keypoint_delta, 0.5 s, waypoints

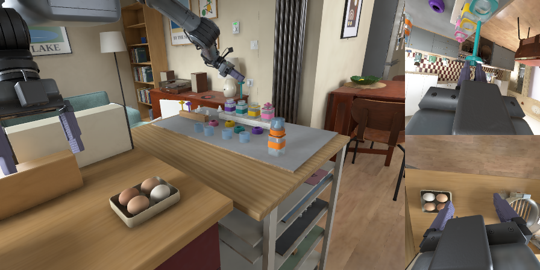R -274 157 351, 23 94 -25, -55 -9 -83, 94. L 193 192 1260, 75 57 -34, 41 0 91, 15. Base. Camera 436, -3 37 93, 100 7 0

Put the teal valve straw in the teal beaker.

R500500500 L499539500497500496500501505 B500500500
